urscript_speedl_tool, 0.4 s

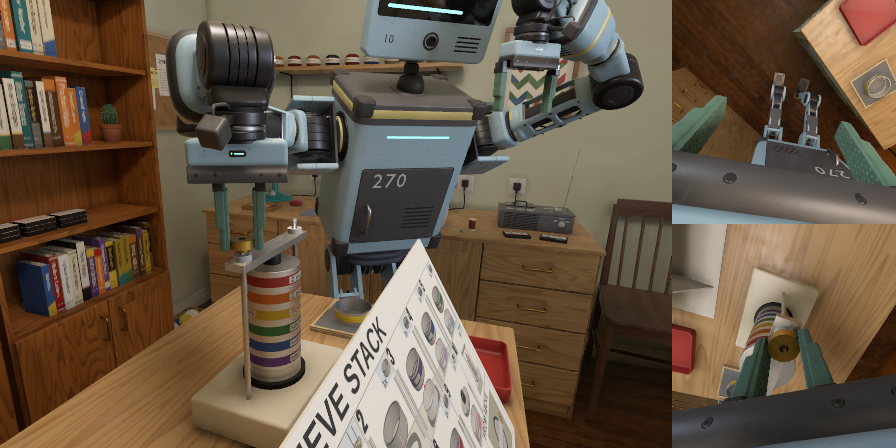R -113 144 480, 0 100 1, -98 0 -19, 29. L 389 -34 880, 0 100 0, -95 0 -30, 110. Base. Camera 421, 0 25 97, 100 -2 0

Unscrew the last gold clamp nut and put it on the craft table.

speedl(in_tool([0.002, 0.003, 0.000, 0.01, 0.02, 1.17]), a=5) # right
rq_move(154) # right
speedl(in_tool([0.000, 0.000, 0.000, 0.00, 0.00, 0.00]), a=5) # left
rq_move(0) # left
set_base([0.000, 0.000, 0.000])
